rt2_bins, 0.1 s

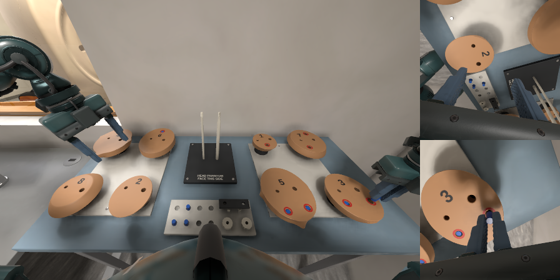R 310 -465 95, 0 0 -100, -34 -94 0, 10. L 386 264 207, 0 -26 -97, 86 -49 13, 70. Base. Head 0 40. Camera 114 0 458, 76 0 -64, 0 -100 0

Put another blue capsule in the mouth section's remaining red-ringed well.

0 128 129 127 128 128 128 255 128 128 128 128 128 128 94 128 128 128 128 128
